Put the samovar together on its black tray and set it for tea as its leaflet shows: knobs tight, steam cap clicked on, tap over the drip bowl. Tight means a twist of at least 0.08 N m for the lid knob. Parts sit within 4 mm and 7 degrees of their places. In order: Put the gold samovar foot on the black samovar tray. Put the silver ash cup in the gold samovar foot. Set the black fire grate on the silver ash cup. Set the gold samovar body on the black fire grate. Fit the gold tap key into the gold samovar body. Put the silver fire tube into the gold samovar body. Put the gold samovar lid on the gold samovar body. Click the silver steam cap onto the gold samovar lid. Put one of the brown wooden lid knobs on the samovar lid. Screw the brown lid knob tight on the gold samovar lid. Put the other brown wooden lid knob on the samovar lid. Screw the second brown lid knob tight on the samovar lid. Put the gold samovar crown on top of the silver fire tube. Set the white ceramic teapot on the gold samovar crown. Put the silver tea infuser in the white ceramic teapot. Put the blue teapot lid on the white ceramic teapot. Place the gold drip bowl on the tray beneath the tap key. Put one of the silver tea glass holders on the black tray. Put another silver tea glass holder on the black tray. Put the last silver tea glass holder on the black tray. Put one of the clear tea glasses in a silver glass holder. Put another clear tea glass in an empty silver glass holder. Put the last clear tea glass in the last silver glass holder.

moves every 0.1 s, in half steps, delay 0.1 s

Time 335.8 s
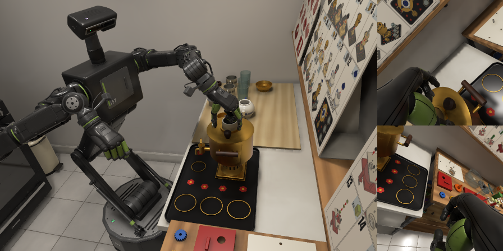C534 R425640421500600500584500445008t517531606i518564608m507543574r490541566l478539560e334613413 L517635446500600500409500541086t514512622i515391619m503431610r488450597l479460579e486601533

Lt499516488i504486491r500440500l492423494
Lt501506494r502475492l496458482
Lt502503497m500496498r501489494l501488489
L501498507t501498502i500506505m500505505r500502503l503505505
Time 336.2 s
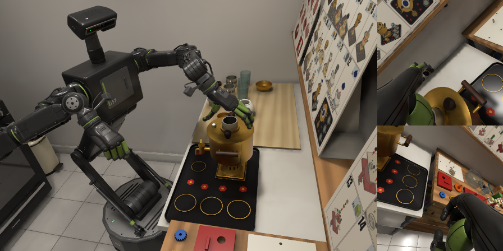C534 R425640421500600500584500445008t517531606i518564608m507543574r490541566l478539560e334613413 L517635446500600500409500541096t514535608i521371608m504370608r488376609l469380589e486601533

L510502526500498500500t500489509i500512510m500512510r500510508l502506505
L519506550500496500500t500488509i500512510m500512510r500512509l501505505
L529510577500492500500t500489507i500508506m500511508r500504503l500504504e540504564
L537512595500490500500t500493504i500506504m500505504r500503503e543504580
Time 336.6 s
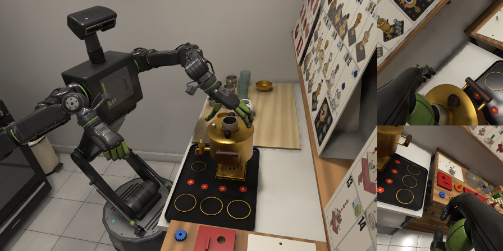C534 R425640421500600500584500445008t517531606i518564608m507543574r490541566l478539560e334613413 L520636453500600500408500539096t515526616i521382617m504381618r488383615l472386595e492602542

L539514600500490500500m500503502e539506590
L539516600501490503500t500502499i500504502m500501500
L539514600501490503500t500501499i500505502m500503501
L539514600500490500500t500502499i501500499m500501500
